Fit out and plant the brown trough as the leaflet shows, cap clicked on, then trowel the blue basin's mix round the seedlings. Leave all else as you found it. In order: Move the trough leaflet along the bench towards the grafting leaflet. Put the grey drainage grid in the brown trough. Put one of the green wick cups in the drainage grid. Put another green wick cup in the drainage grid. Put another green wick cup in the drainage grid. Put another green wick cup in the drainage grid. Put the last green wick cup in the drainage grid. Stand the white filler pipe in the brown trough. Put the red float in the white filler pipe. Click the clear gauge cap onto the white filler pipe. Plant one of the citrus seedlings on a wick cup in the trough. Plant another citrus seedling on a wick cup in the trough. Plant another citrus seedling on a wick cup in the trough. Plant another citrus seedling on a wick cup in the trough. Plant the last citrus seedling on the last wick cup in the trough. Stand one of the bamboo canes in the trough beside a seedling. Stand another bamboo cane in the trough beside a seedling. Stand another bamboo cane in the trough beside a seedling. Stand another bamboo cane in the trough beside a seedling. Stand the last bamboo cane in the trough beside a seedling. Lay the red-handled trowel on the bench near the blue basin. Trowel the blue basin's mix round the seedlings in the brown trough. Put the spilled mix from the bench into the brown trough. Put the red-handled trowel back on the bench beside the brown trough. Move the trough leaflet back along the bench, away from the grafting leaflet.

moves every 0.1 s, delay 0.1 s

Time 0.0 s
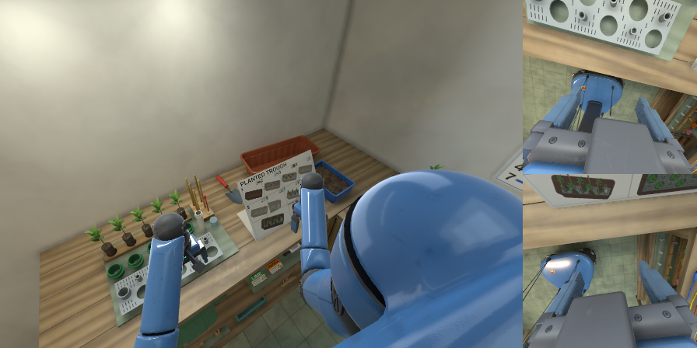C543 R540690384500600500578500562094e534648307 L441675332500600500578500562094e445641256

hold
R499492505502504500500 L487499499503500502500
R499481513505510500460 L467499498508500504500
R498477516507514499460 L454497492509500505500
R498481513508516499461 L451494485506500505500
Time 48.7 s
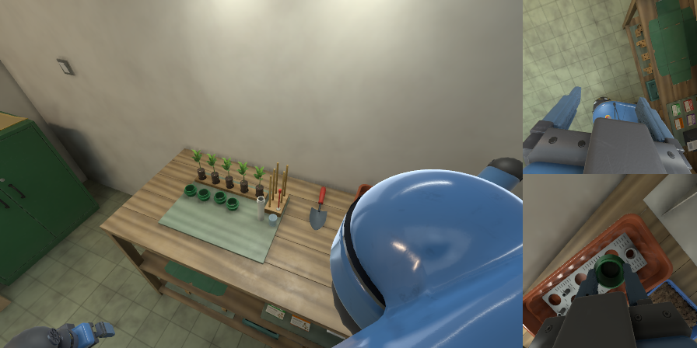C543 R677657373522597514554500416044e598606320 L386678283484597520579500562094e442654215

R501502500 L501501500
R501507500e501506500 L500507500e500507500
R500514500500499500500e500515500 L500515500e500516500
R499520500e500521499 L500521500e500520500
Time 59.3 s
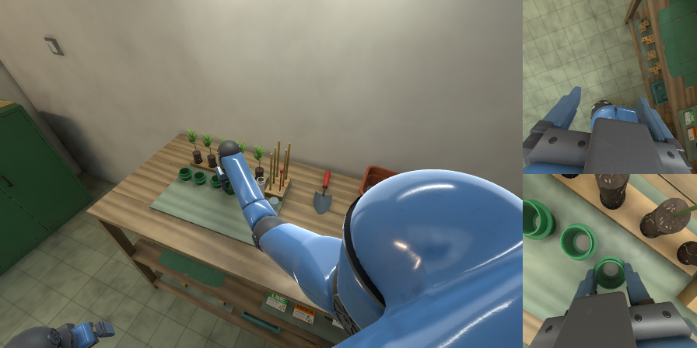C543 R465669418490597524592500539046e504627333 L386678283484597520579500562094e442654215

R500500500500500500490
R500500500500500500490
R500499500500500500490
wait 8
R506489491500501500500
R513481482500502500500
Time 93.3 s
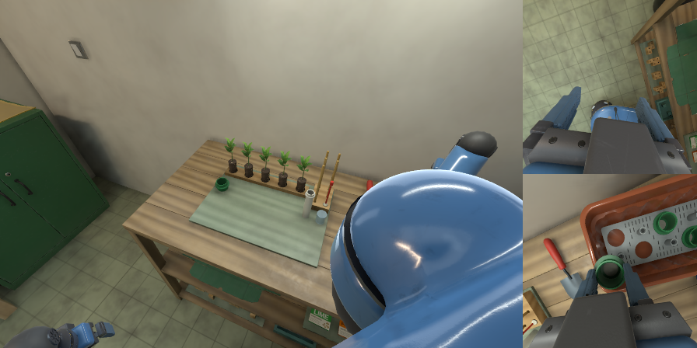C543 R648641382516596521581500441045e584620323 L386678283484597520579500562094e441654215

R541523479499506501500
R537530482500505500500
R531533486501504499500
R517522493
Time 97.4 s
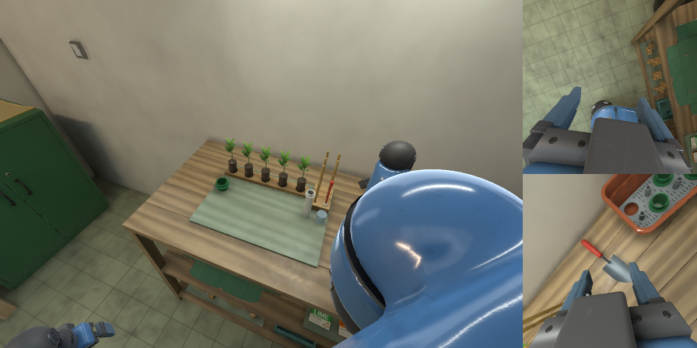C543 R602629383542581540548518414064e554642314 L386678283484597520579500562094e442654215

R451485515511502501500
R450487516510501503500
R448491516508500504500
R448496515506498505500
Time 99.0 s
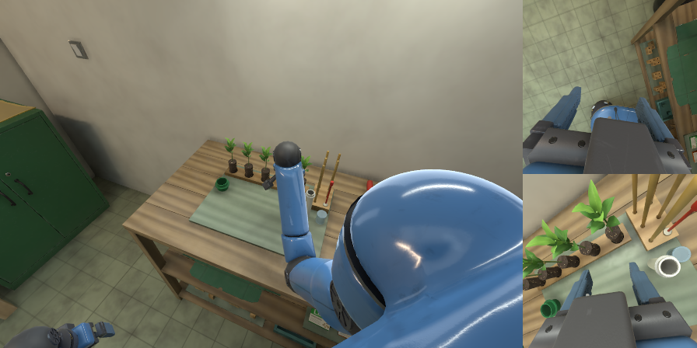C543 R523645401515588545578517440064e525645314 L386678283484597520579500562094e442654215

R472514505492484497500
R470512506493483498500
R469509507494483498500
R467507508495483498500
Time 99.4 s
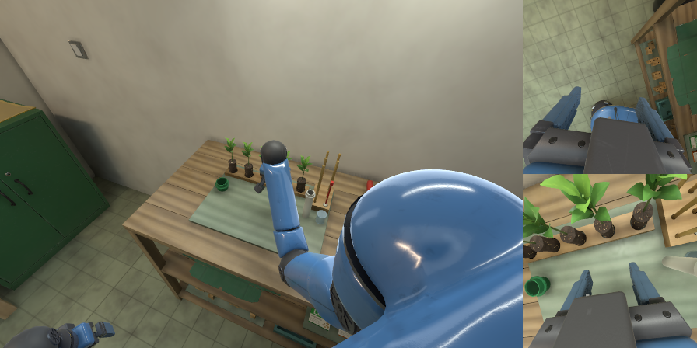C543 R510651403508592537592508460064e522643317 L386678283484597520579500562094e442654215

R465505509495482498500
R464503510496482498500
R463502511496482499500
R463501512497482499500
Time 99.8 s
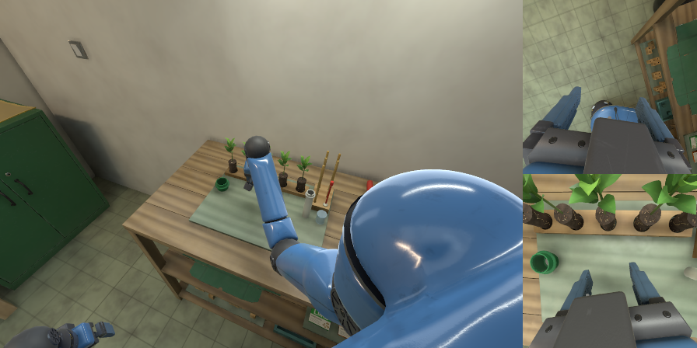C543 R494653408502595532599502487064e516639323 L386678283484597520579500562094e442654215

R463500512498482499500
R463500512498482499500
R463500512498482499500
R462501512499482500500
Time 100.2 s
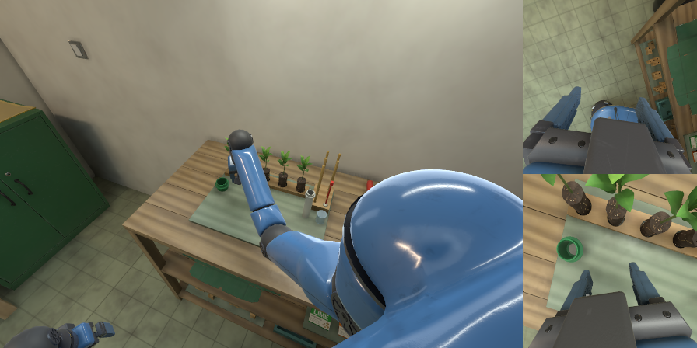C543 R478654413496596527599500515064e509632330 L386678283484597520579500562094e442654215

R463502512499482500500
R463505512499482500500
R465507512500483500500
R479505507501490500500
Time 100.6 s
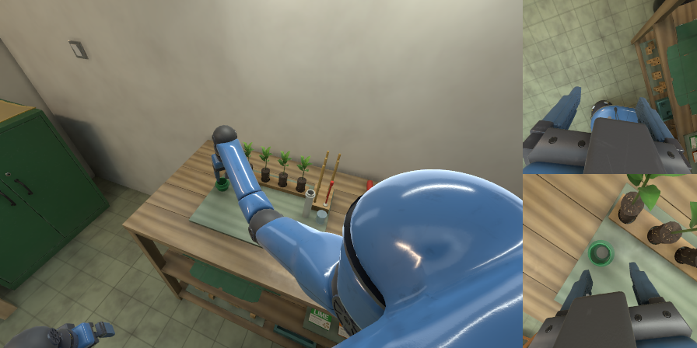C543 R461656419489597523591500542064e502623336 L386678283484597520579500562094e442654215

R494501502500497501500
R501499500500500501500
hold
R501502500
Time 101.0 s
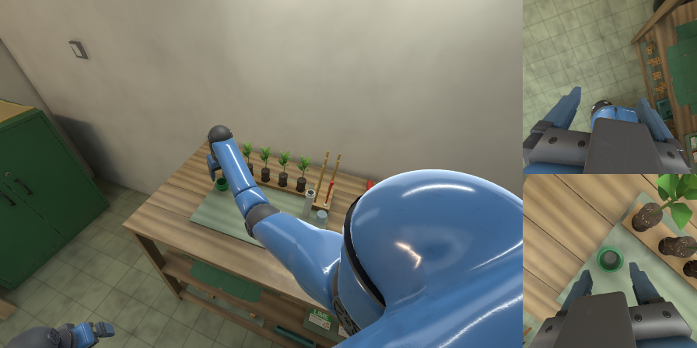C543 R457656420488597523588500547064e500620338 L386678283484597520579500562094e442654215

R499510503
R498518505
R498519505501500500500
R498517505
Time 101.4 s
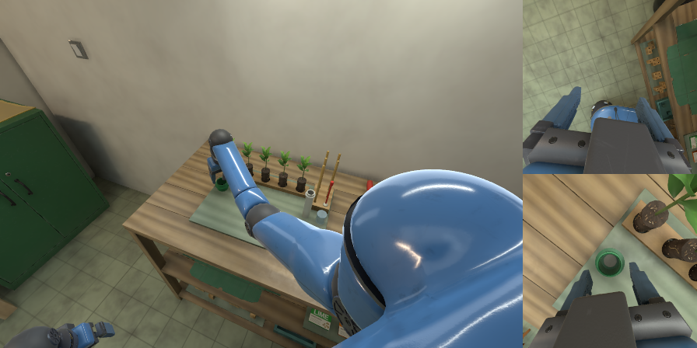C543 R457662422488597523588500547064e500620338 L386678283484597520579500562094e442654215

R498516504
R498514503
R499509502
hold
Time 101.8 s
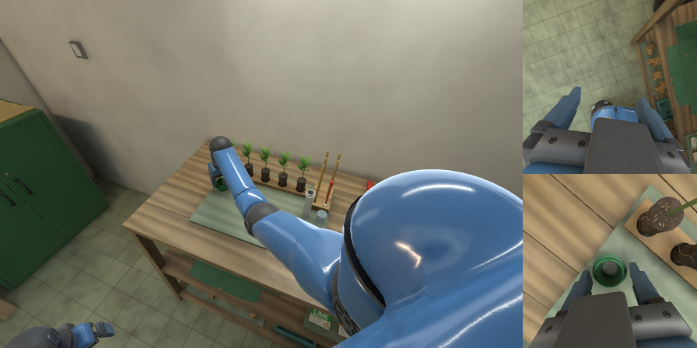C543 R456669423488597523588500547064e499619339 L386678283484597520579500562094e442654215

hold
R500499499500500500460
R500499499500500500460
R500500500500500500460
hold
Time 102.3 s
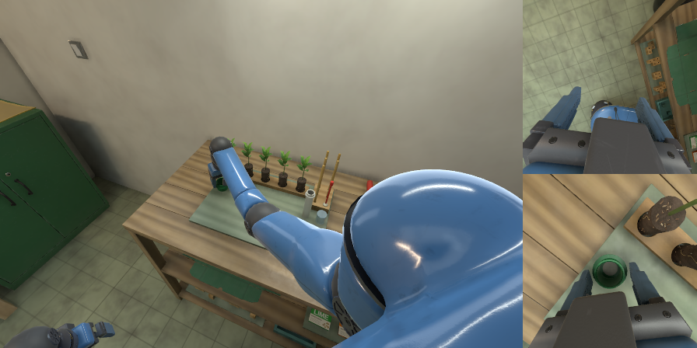C543 R456669423488596523588500547064e499619339 L386678283484597520579500562094e442654215

R500499500500500500460
R500499500500500500460
R500500500500500500490
R500500500500500500490
R500499500500500500490
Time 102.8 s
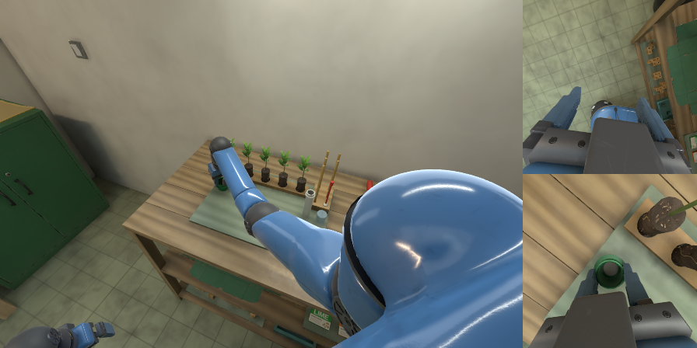C543 R456669423488596523588500547044e499619339 L386678283484597520579500562094e442654215

hold
hold
R501500499
hold
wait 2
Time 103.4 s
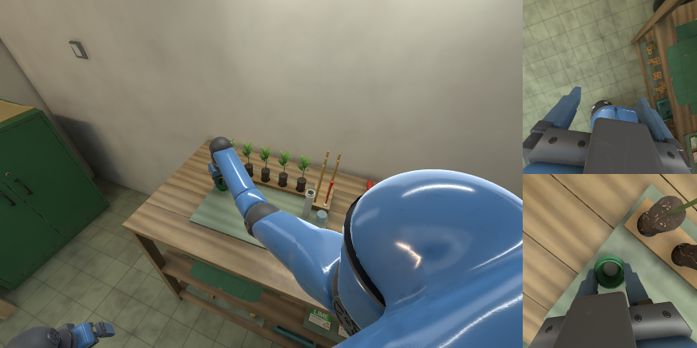C543 R456669423488596523588500547044e499619339 L386678283484597520579500562094e442654215

R501484500
R502467499502501501500
R507456497506502503500
R513453495509502504500
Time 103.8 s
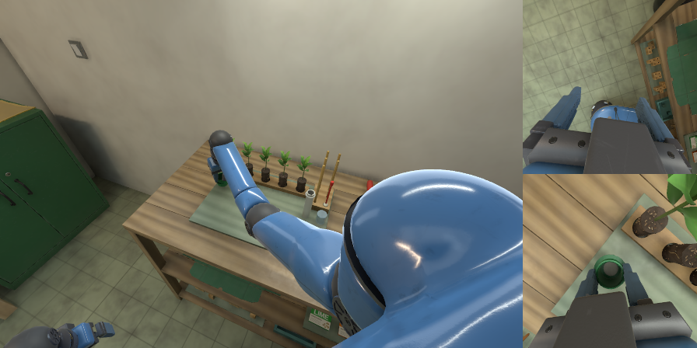C543 R457660423487596526589500546044e500620338 L386678283484597520579500562094e442654215

R517452493510503505500
R518452493511503506500
R519452494512503506500
R519452493512503505500
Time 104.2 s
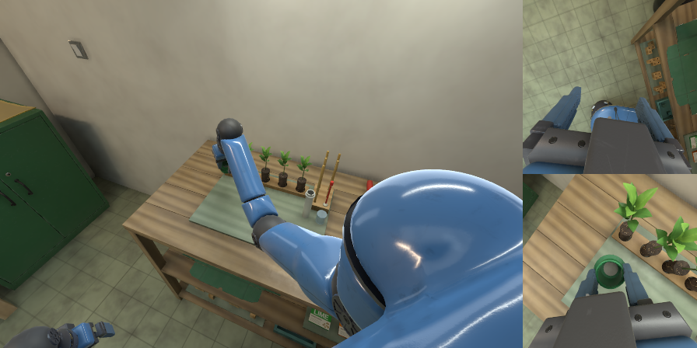C543 R464638420480588542591500542044e504627334 L386678283484597520579500562094e441654215

R519453492511503504500
R517456493508502503500
R511473496504501502500
R504491499
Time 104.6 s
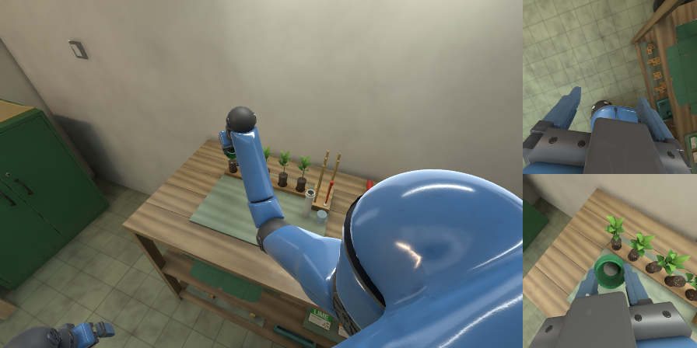C543 R472618417477580556592500539044e507629333 L386678284484597520579500562094e441654215

hold
hold
R500499500 L500499500
R500494500e500495500 L500494500e500495500
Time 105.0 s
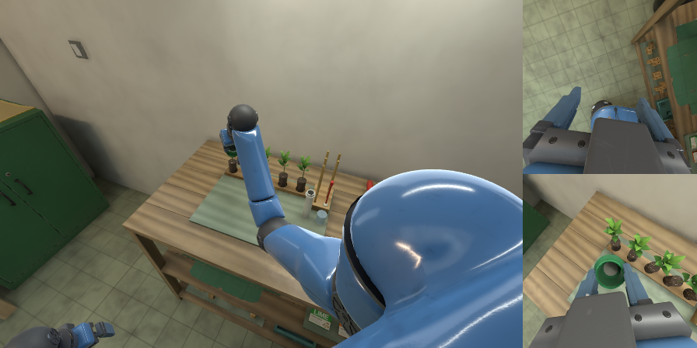C543 R472618417477580556592500538044e507629333 L386678283484597520579500562094e442654215

R500486500e500487499 L500486500e500487500
R500479500e500481500 L500480500e500481500
R500476499e499479501 L500477499e500479501
R500477499e500479501 L500477499e499480501
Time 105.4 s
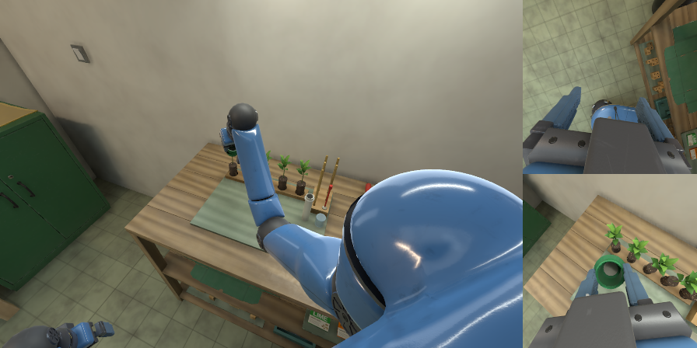C543 R472617417477580556592500538044e507629333 L386677283484597520579500562094e441655215

R500481500e500481499 L500481500e500480500
R500488500e501486497 L500488500e502483498
hold
L501500500
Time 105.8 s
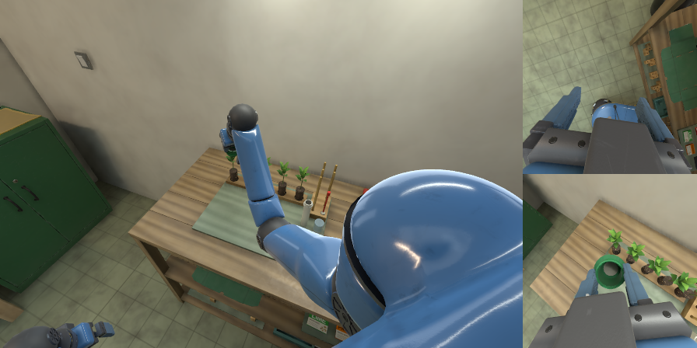C543 R472618417477580556592500538044e507629333 L386678283484597520579500562094e441654215

hold
L500499500
hold
B498499496
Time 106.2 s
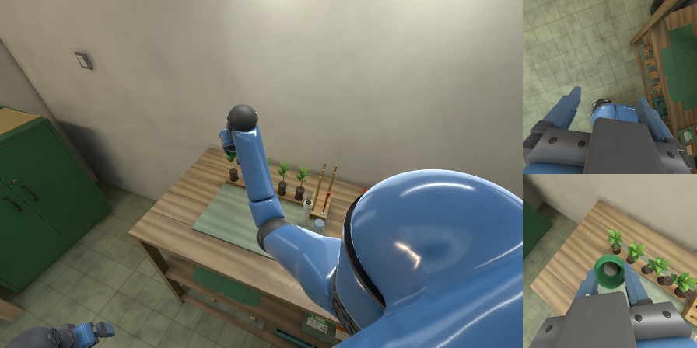C543 R472618417477580556592500538044e507629333 L386678283484597520579500562094e442654215

B493496484
B486492466
B479489451
B475487444
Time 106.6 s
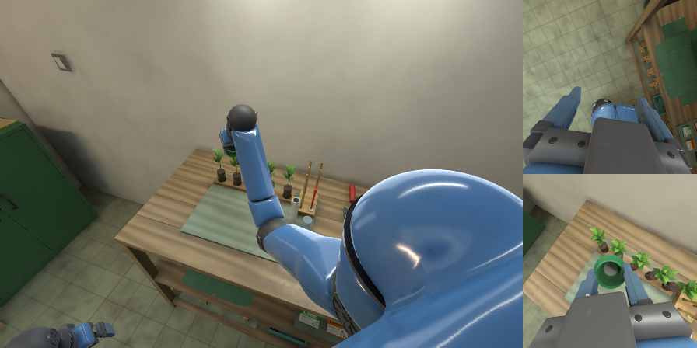C543 R473618417478580556592499538044e506628333 L387679283484597520579500562094e443654214

B475486442
B478488448
B483491460
B491496478
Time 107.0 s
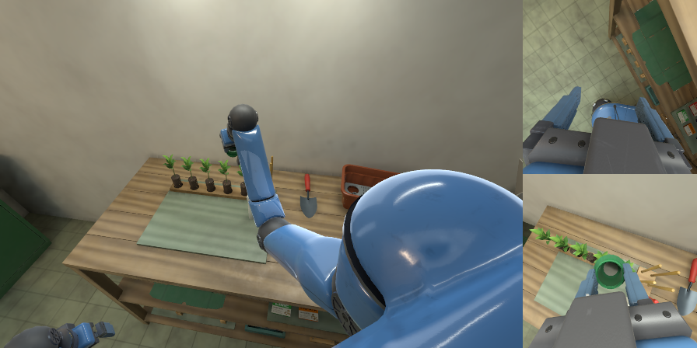C543 R472618417476580556592500539044e503629333 L385678283483597520579501562094e439654214

B497497489
B499491482
B497480465
B495472451
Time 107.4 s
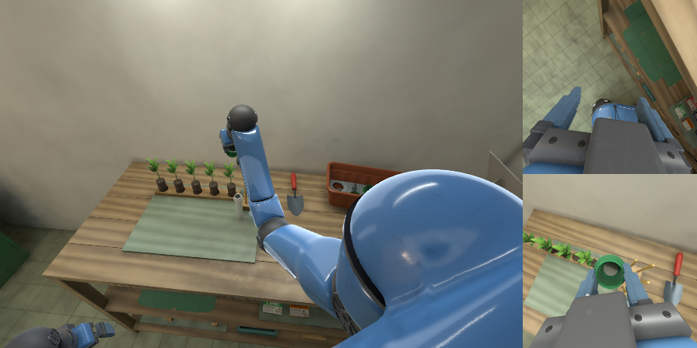C543 R473617417478580556592499538044e507629334 L388679284485597521579499562094e444654215

B494468443
B494468442
B494471448
B496479461
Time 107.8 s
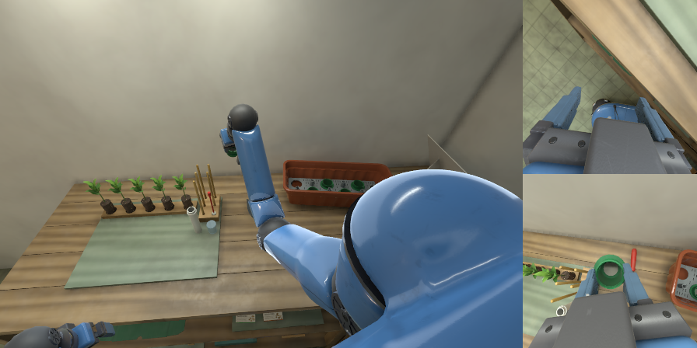C543 R472618416476580555592501538044e502628331 L385678283483597520579501562094e438654211

R495497496501500499500 B498490479
hold
hold
hold
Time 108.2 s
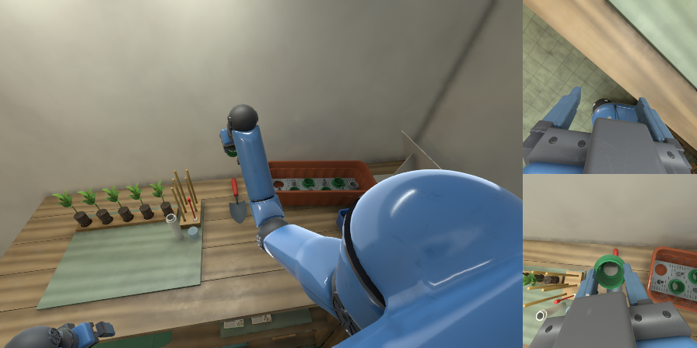C543 R472618417477580556592500539044e507629333 L386678283484597520579500562094e441654215

hold
hold
hold
hold
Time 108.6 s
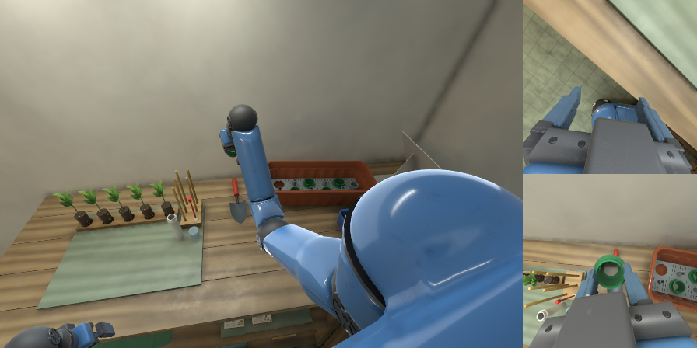C543 R472618417477580556592500539044e507629333 L386678283484597520579500562094e441654214

hold
R518503507496504498500
R539508516492508497500
R545515519491509497500
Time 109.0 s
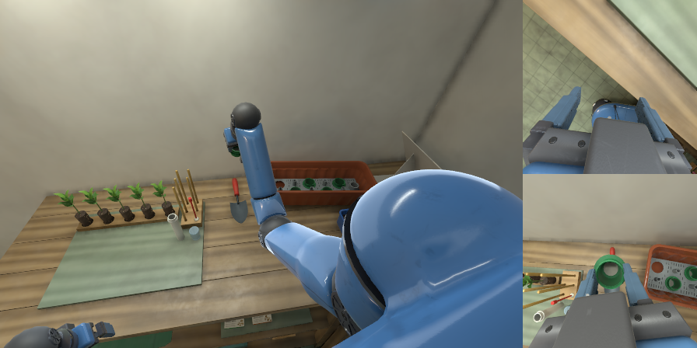C543 R478619420481582553594499535044e509628335 L387678284484597520579500562094e442654215

R543523518490509497500
R537528516491508498500
R533531513493507498500
R530534511493506498500
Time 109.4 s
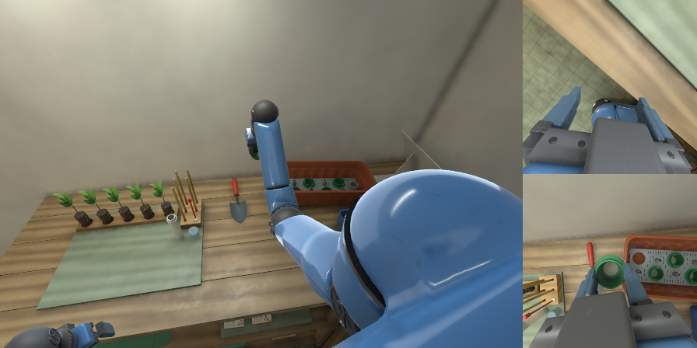C543 R496630427490590543597500522044e515625339 L386678283484597520579500562094e441654214

R529537511493506498500
R527539511494506499500
R526540511495506499500
R524541510495505499500
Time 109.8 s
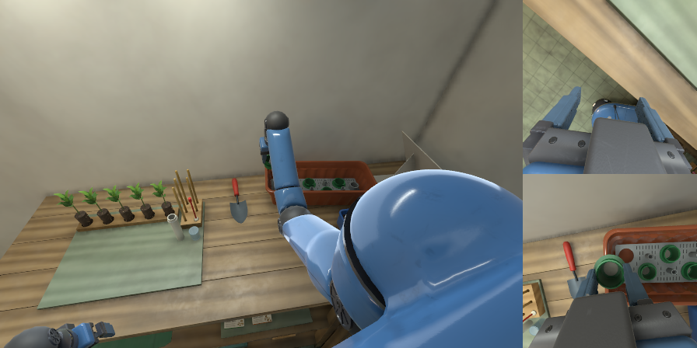C543 R509647432496594534599500513044e521625340 L386678283484597520579500562094e442654215

R522541508495505500500
R518542507496504500500
R513541505497503499500
R506525502
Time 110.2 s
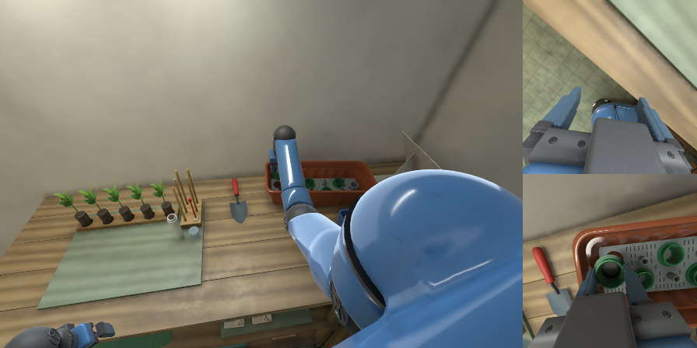C543 R518666436498596526600500506044e526625342 L386678283484597520579500562094e442654215

R502507501
hold
hold
hold
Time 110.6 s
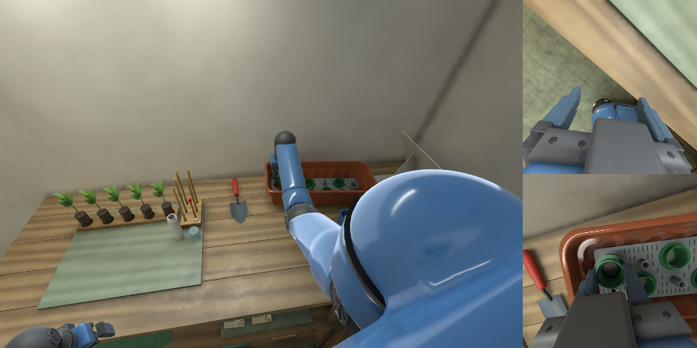C543 R519671436499597526600499506044e526624342 L386678283484597520579500562094e442654215

hold
R500505500
R500511500500500501500
R500513500
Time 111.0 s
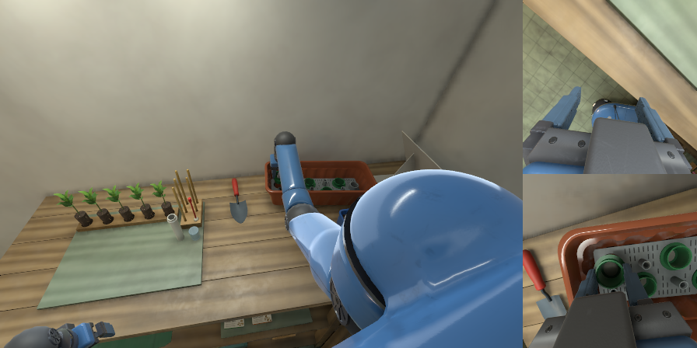C543 R519672436499597526600500506044e526625342 L386678283484597520579500562094e442654215

R500513501
R500514501501501500500
R500515500
R500516499
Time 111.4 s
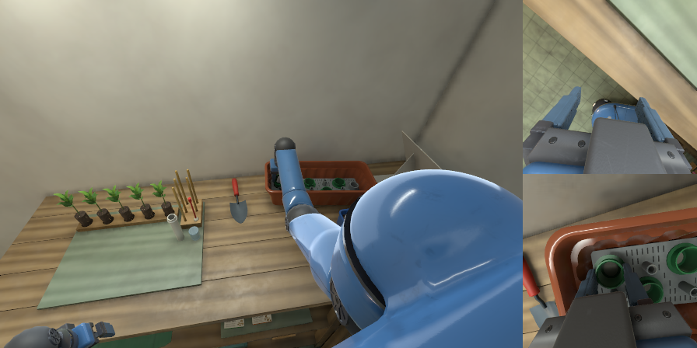C543 R519679436498596527600500505044e526625341 L386678283484597520579500562094e442654215

R500514500
R500508500
hold
hold
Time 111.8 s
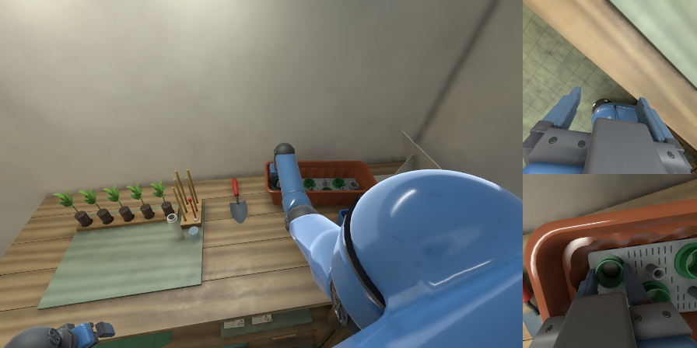C543 R519684436499596527600500505044e526625341 L386678283484597520579500562094e442654215

hold
hold
R500500500500500500514
hold
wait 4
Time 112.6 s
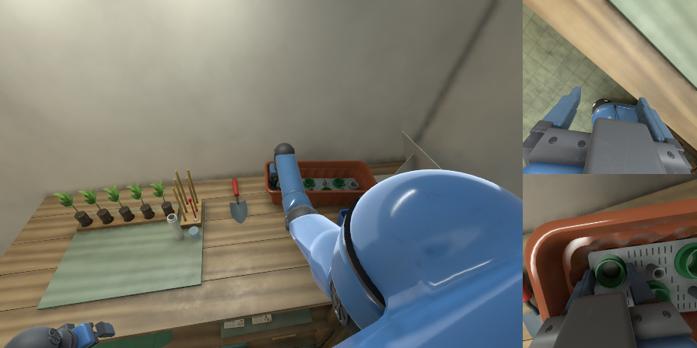C543 R519684436499596527600500505058e526625341 L386678283484597520579500562094e442654215

R500491497
R501476493
R500465489500499500500
R499458486499498500500
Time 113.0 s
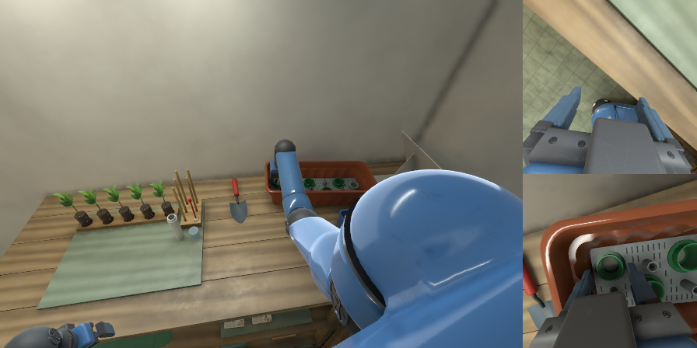C543 R519677434498596527600500505058e526627339 L386678283484597520579500562094e442654215

R493458480499496500500
R483461474500493500500
R472469471499491500497
R461478472499490500500
